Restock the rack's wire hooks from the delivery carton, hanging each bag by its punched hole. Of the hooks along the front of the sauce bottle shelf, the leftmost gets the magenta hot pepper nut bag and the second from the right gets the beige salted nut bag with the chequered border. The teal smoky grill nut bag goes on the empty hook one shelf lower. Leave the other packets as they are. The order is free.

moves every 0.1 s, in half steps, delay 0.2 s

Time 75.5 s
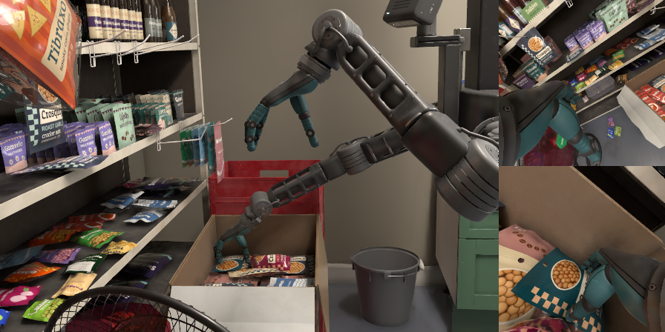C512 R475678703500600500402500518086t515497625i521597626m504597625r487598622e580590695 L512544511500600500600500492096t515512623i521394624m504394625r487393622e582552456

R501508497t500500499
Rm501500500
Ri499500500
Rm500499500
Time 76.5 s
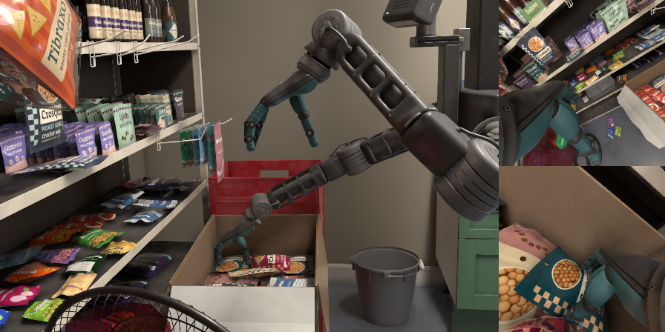C512 R475679703500600500402500517085t515497625i521597625m504597625r487598622e580590694 L512544511500600500600500492096t515512623i521394624m504394625r487393622e582552456

R502512499t501499500
R502512499
R503512501
R504514500m500499501r500499499
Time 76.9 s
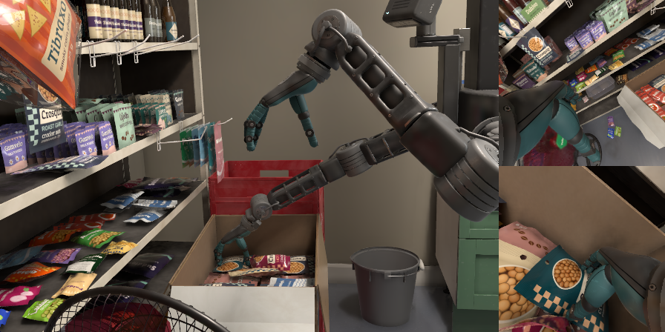C512 R475681703500600500402500517085t515497625i521596625m504597625r487598622e579591693 L512544511500600500600500492096t515512623i521394624m504394625r487393622e582552456

R504514500
R502498499
hold
Rm501500500
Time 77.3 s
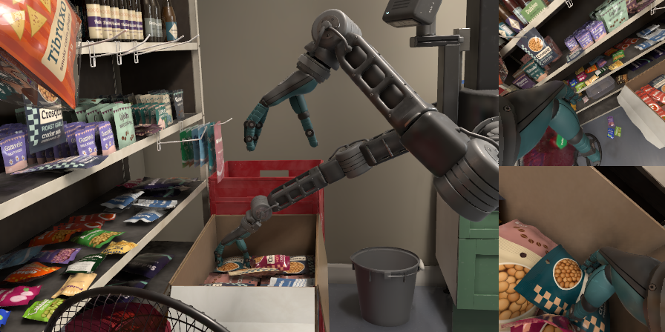C512 R475681703500600500402500517085t515496625i521596625m504596626r488597621e579591693 L512544511500600500600500492096t515512623i521394624m504394625r487393622e582552456

Rr500500501
Rt500500499m501501499
Ri500501500
hold
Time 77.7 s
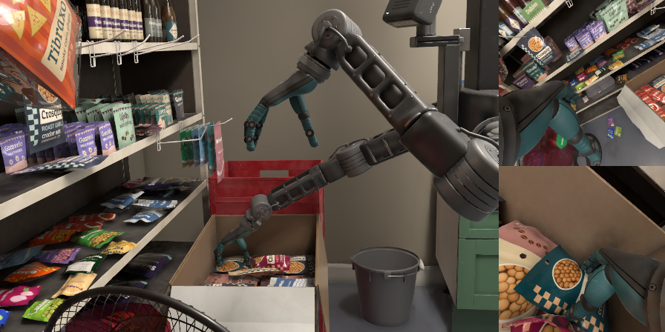C512 R475681703500600500402500517085t515497625i521596625m504596626r488597622e579591693 L512544511500600500600500492096t515512623i521394624m504394625r487393622e582552456

Rt499499500
Rm499500500
hold
Ri501499500
R502502499r500500499
